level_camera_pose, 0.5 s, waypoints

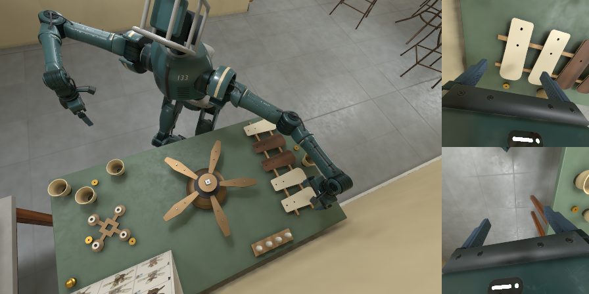R -521 828 529, 1 100 0, 53 0 -85, 110. L 504 882 197, -1 100 0, -38 -1 92, 110. Base. Camera 1024, 10 90 43, 99 -11 0
R370707382501600500553500415110 L626721299499600500462499592110 B500500500

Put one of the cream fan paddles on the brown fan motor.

L626729300499600500462500592090
